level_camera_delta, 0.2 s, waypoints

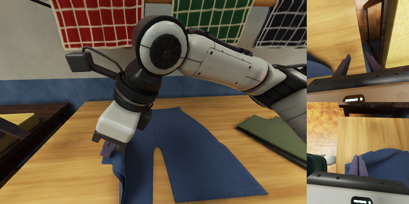R -115 232 162, -46 88 4, 8 0 100, 4. L -461 256 234, -1 94 34, -100 0 -3, 60. Base. Head -8 30. Camera 1195, 0 50 87, 100 0 0

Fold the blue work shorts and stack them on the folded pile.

R494500497500498500498 L504500503500501500500 B500500485
